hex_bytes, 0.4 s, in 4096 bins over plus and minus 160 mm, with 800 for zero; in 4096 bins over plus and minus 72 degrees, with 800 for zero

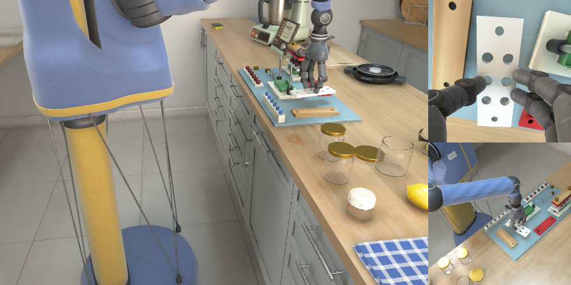R 393 507 1386, 1 100 0, -29 0 96, 34, tips 0 -30 177, 15 26 178, -15 26 178. Base. Camera 1518, 0 48 87, 100 0 0

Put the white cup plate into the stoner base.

7A5B5942F7FF7FB46EE07800800800800800800800800800800800800
